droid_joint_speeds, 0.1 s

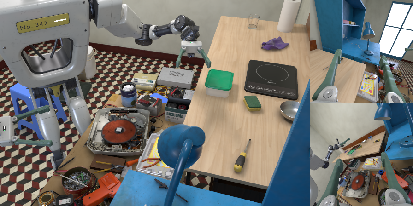R joints 35 43 -19 114 -49 21 -109, 486 -118 249, 21 98 -7, 88 -22 -41, 124. L joints -8 38 58 112 -61 24 -131, 440 546 294, 87 -50 -7, -50 -87 1, 124. Torso joints 538. Camera 1375 -150 988, -69 37 -62, 47 88 0

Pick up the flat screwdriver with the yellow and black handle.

[0.13, 0.11, -0.05, 0.16, 0.16, -0.02, 0.07, 0.00, -0.12, 0.06, 0.03, 0.08, 0.31, 0.14, 0.10, 0.00, -0.092]
